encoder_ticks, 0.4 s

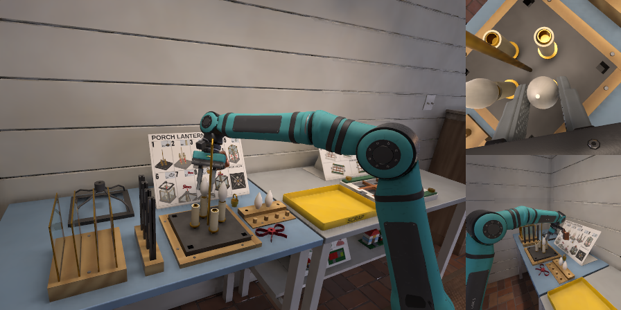R joints -10 17 83 24 94 59, 753 209 149, -28 36 -89, 77 64 1, 31. Base. Camera 78 728 555, 69 -65 -31, -67 -74 7
1938,2238,2988,2319,3115,2716,31,0,0,2048

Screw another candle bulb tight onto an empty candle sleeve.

1939,2131,3130,2348,2806,3275,26,0,0,2048
